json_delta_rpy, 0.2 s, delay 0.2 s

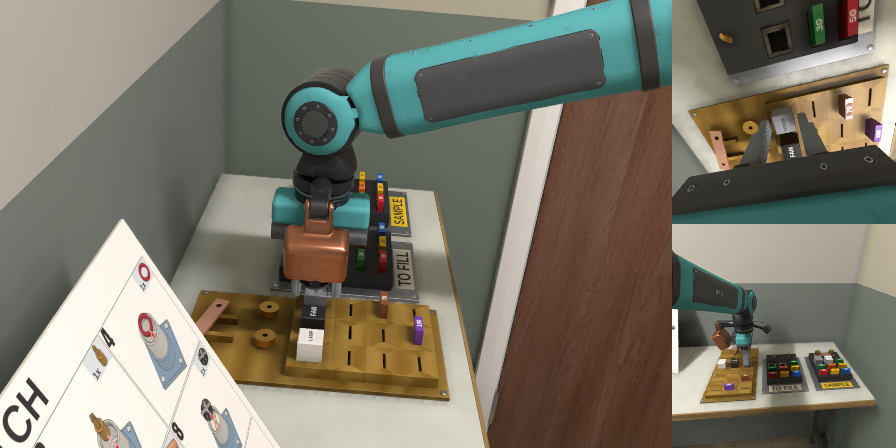R 500 -278 52, 0 1 -100, -95 31 1, 38. Camera 710 424 521, -27 -84 -46, -96 27 7

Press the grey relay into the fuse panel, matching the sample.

{}
